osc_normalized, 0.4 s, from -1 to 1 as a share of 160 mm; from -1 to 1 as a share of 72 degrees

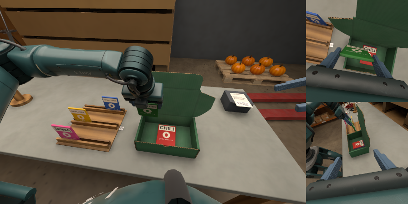R 433 -333 280, 4 89 -45, 100 -7 -4, 88. L 425 84 200, 45 2 -89, 1 -100 -2, 84. Base. Head 9 41. Camera 113 13 490, 74 11 -66, 15 -99 0

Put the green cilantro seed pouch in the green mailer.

[0.000, 0.000, 0.000, 0.000, 0.000, 0.000, -0.60, 0.047, -0.424, -0.250, 0.001, -0.085, -0.004, -0.49, 0.000, 0.000, 0.000, 0.000, 0.000]
